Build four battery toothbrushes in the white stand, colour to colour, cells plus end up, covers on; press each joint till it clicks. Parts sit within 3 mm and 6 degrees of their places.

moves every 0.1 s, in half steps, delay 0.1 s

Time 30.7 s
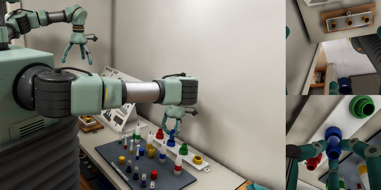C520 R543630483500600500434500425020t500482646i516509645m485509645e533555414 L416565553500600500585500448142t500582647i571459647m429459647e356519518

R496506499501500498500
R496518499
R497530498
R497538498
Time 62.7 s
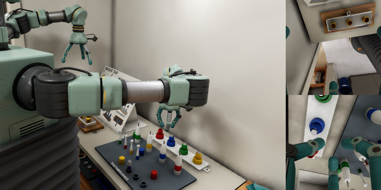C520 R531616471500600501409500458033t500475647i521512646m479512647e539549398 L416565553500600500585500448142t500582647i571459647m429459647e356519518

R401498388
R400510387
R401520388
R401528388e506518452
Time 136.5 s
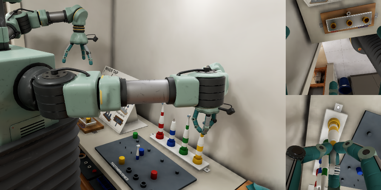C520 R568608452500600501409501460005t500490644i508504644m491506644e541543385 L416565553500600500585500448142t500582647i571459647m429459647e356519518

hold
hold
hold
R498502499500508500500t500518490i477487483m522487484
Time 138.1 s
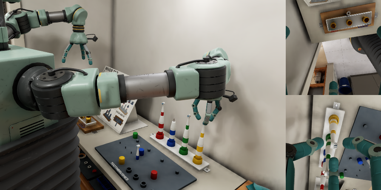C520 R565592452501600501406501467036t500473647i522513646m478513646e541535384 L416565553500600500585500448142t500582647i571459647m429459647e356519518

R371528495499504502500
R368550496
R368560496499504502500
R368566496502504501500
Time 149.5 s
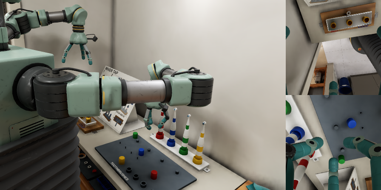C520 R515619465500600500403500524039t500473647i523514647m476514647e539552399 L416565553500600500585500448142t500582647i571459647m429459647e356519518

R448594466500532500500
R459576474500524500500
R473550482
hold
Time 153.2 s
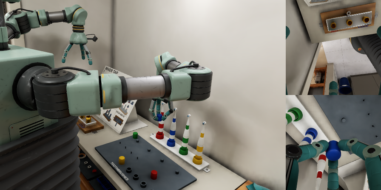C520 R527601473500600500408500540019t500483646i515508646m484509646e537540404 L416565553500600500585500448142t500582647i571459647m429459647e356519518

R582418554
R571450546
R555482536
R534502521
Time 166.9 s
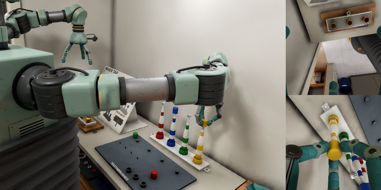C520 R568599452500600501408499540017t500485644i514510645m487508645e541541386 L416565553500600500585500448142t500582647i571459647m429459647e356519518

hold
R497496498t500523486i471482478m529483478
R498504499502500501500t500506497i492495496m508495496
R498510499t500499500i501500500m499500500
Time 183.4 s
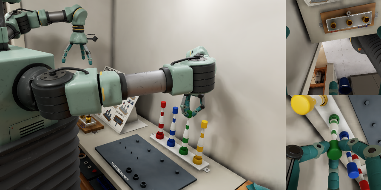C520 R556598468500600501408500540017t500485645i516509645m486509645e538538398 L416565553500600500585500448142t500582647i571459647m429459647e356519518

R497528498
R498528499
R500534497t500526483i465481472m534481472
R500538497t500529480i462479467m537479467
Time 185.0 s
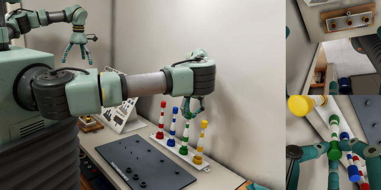C520 R556598468500600501408500540017t500486644i516508645m486509645e539539398 L416565553500600500585500448142t500582647i571459647m429459647e356519518

hold
hold
hold
hold
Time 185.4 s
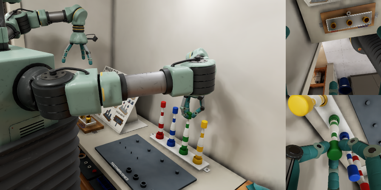C520 R556598468500600501408500540017t500485645i516508645m486509645e539539398 L416565553500600500585500448142t500582647i571459647m429459647e356519518

hold
hold
R497494498
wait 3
R498504496t500519489i474486483m525485483
R500512497500500503500t500507497i490495496m509494496
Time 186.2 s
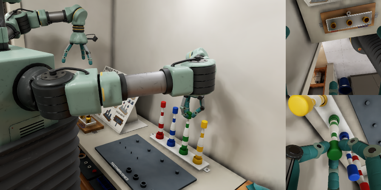C520 R556598468500600501408500540017t500485645i516508645m486509645e539539398 L416565553500600500585500448142t500582647i571459647m429459647e356519518

Rt500499500i501500500m499500500
Rt500498500i502501500m499501500
Rt500497499i502501499m498502499
R497494498t500497499i503502499m497502499
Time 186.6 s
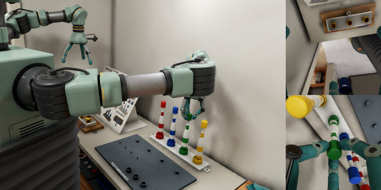C520 R556600468499600501408499540022t500482645i518509646m484510646e539540398 L416565553500600500585500448142t500582647i571459647m429459647e356519518

R497470498t500486500i511507500m488507500
R497442498t500478502i518511501m481511501
R495422496t500474501i521513501m478512501
R487418490t500482501i515509501
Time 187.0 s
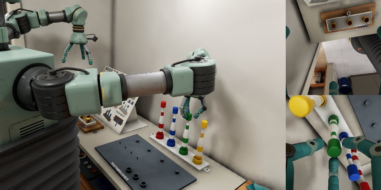C520 R556595468499600501408499540052t500466646i530517646m471517646e538536398 L416565553500600500585500448142t500582647i571459647m429459647e356519518

R469422474
R446430455
R425442436
R409454424
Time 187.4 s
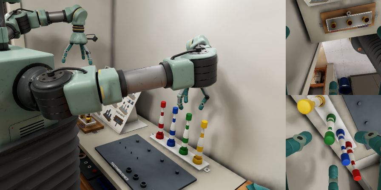C520 R551583464499600501408499540078t500453646i541523647m459523646e539530392 L416565553500600500585500448142t500582647i571459647m429459647e356519518

R403466419
R405476421
R418484433
R434492445
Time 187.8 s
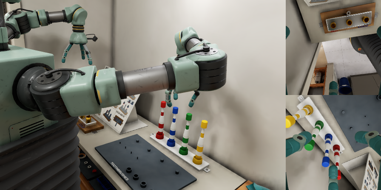C520 R536578452500600501408499540079t500453646i541524647m459524646e540530380 L416565553500600500585500448142t500582647i571459647m429459647e356519518

R456494465
hold
hold
R495498496
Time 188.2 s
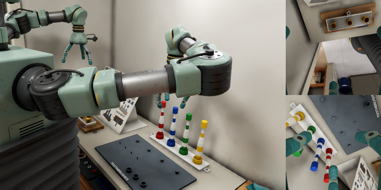C520 R530577447499600501408499540079t500453646i541524647m459524646e540530377 L416565553500600500585500448142t500582647i571459647m429459647e356519518

hold
hold
hold
hold
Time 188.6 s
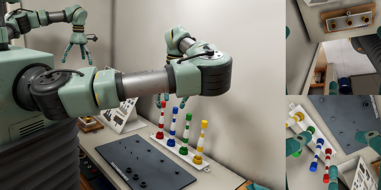C520 R530578446499600501408499540079t500453646i541524647m459524646e540530377 L416565553500600500585500448142t500582647i571459647m429459647e356519518

R498498499
hold
hold
hold
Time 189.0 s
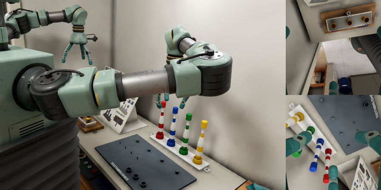C520 R530578446499600501408499540079t500453646i541524647m459524646e540530377 L416565553500600500585500448142t500582647i571459647m429459647e356519518

done
